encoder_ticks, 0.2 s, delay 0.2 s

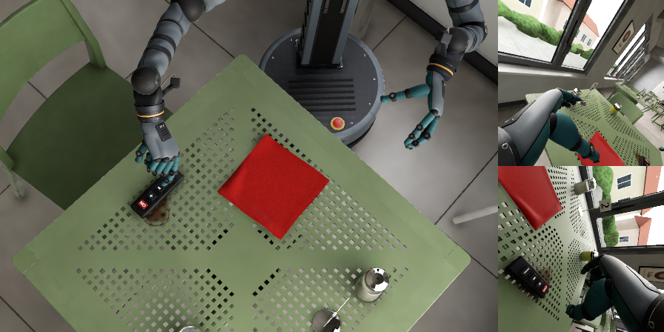R joints 46 61 -15 63 75 -63 -76, 550 -510 912, 42 -43 -80, 71 70 0, 46, tips 15 5 124, 15 88 125, 6 44 74, -10 40 66, -21 39 60. L joints 26 26 -15 131 33 -67 86, 483 46 1006, 35 -86 -37, -93 -35 -5, 96, tips 15 12 123, 21 -106 124, 4 -106 125, -13 -107 122, -28 -104 102. Torso joints 644. Camera 1123 -352 2541, -33 4 -94, 4 100 2
2575,2741,1881,2768,2896,1328,1179,46,15,5,124,15,88,125,6,44,74,-10,40,66,-21,39,60,2340,2341,1877,3537,2420,1282,3023,96,15,12,123,21,-106,124,4,-106,125,-13,-107,122,-28,-104,102,644

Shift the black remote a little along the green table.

2568,2739,1891,2771,2893,1327,1178,46,15,5,124,15,88,125,6,44,74,-10,40,67,-21,39,59,2339,2341,1877,3537,2420,1284,3022,96,15,12,123,21,-106,124,4,-106,125,-13,-107,122,-28,-104,102,601
